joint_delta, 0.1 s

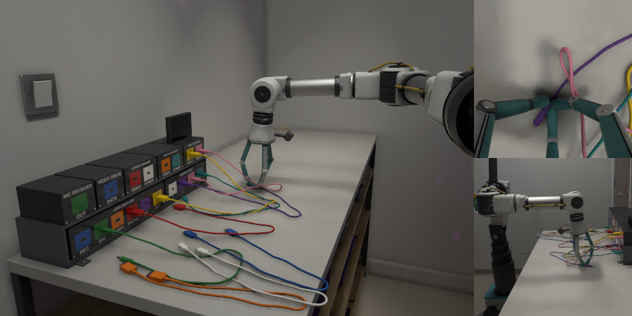R joints 104 75 -98 81 -93 82 116, 573 -516 12, 11 -6 -99, 35 94 -2, 2, tips 0 -12 199, 2 1 199, -7 3 200. Torso joints 245. Base. Camera 199 548 393, 37 -89 -25, -93 -38 -1

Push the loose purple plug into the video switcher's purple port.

R493500496496500492497498t500511496i488493494m515492494
